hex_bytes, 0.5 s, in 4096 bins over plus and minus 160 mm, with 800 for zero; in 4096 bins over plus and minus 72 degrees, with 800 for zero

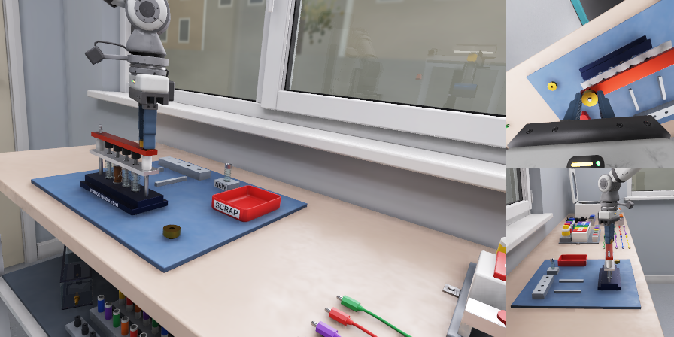R -189 131 622, 0 100 0, -49 0 87, 29. Base. Camera 284, 3 26 97, 99 -10 0

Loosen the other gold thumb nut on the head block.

7FD80280A7FF7FF17FFFE800800800
